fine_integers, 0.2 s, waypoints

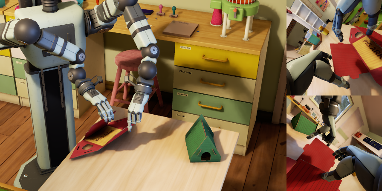R 503 53 111, 39 17 -90, 90 11 41, 60, tips 12 3 105, 18 76 106, 3 76 105, -10 77 102. L 567 138 97, -1 0 -100, -67 74 1, 56, tips 13 7 104, 13 -86 105, 5 -37 62, -8 -34 55. Base. Camera 1829 -471 1046, -77 39 -51, 45 89 1
50333,5272,11081,18837,21939,5875,6048,1249,261,10474,1790,7570,10566,326,7567,10537,-1047,7651,10192,56678,13821,9738,11224,-29222,-145,5570,1261,700,10432,1281,-8605,10485,519,-3656,6229,-845,-3374,5550,0,0,0

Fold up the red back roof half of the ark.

51339,5644,11245,19065,21081,6401,5891,1249,461,10374,1795,7565,10569,322,7554,10465,-1051,7632,10193,55391,13360,9757,9538,-29777,-19,5519,1249,704,10432,1325,-8586,10515,520,-3657,6240,-844,-3374,5560,1,1,1
